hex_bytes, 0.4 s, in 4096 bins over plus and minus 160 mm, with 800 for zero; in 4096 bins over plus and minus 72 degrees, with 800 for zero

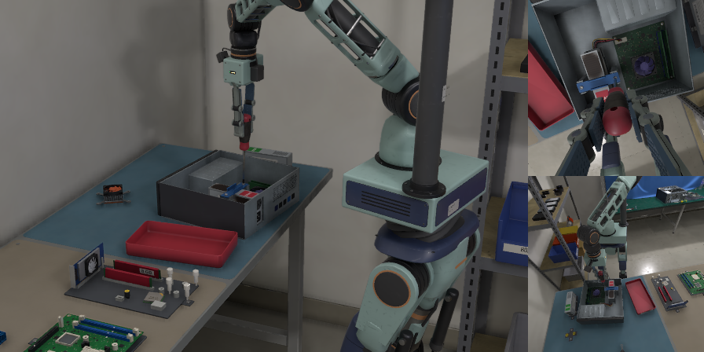R -51 690 1994, -1 100 0, 53 0 85, 29. Base. Camera 945, 0 38 92, 100 0 0

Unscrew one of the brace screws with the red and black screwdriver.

8047F48008048022CADC0800800800
